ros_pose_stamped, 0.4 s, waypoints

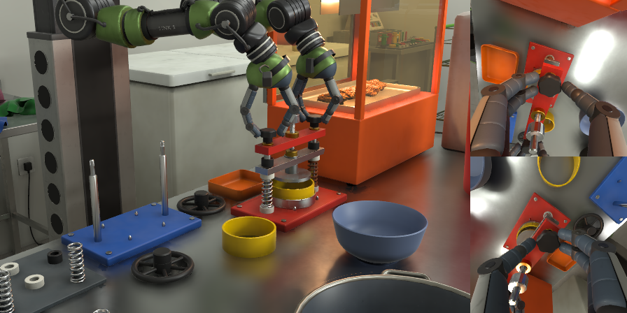R 570 -28 200, -1 -1 -100, -76 -65 1, 33, tips 0 -28 146, 12 22 147, -12 22 147. L 569 142 198, -1 0 -100, 98 19 -1, 33, tips 0 28 146, 12 -22 147, -12 -22 147. Base. Camera 1282 -932 488, -63 72 -29, 75 66 0
right_pose: {position: {x: 0.5704, y: -0.0285, z: 0.2000}, orientation: {x: 0.909, y: -0.416, z: -0.002, w: 0.005}}
right_gripper: {position: 0.0326}
right_thumb: {thumb_x: 0.0000, thumb_y: -0.0276, thumb_z: 0.1457}
right_index: {index_x: 0.0115, index_y: 0.0219, index_z: 0.1468}
right_middle: {middle_x: -0.0115, middle_y: 0.0224, middle_z: 0.1469}
left_pose: {position: {x: 0.5688, y: 0.1417, z: 0.1983}, orientation: {x: -0.638, y: -0.770, z: 0.003, w: 0.004}}
left_gripper: {position: 0.0328}
left_thumb: {thumb_x: 0.0000, thumb_y: 0.0277, thumb_z: 0.1455}
left_index: {index_x: 0.0115, index_y: -0.0219, index_z: 0.1467}
left_middle: {middle_x: -0.0115, middle_y: -0.0223, middle_z: 0.1466}
base: {forward: 0.0000, left: 0.0000, turn_left: 0.000}

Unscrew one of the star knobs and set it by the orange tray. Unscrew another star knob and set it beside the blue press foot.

right_pose: {position: {x: 0.5707, y: -0.0272, z: 0.2003}, orientation: {x: 0.944, y: -0.331, z: 0.000, w: 0.002}}
right_gripper: {position: 0.0129}
right_thumb: {thumb_x: 0.0000, thumb_y: -0.0115, thumb_z: 0.1414}
right_index: {index_x: 0.0115, index_y: 0.0108, index_z: 0.1436}
right_middle: {middle_x: -0.0115, middle_y: 0.0122, middle_z: 0.1434}
left_pose: {position: {x: 0.5692, y: 0.1428, z: 0.1988}, orientation: {x: -0.564, y: -0.825, z: 0.001, w: 0.001}}
left_gripper: {position: 0.0125}
left_thumb: {thumb_x: 0.0000, thumb_y: 0.0110, thumb_z: 0.1400}
left_index: {index_x: 0.0115, index_y: -0.0084, index_z: 0.1419}
left_middle: {middle_x: -0.0115, middle_y: -0.0103, middle_z: 0.1424}
base: {forward: 0.0001, left: -0.0001, turn_left: 0.000}
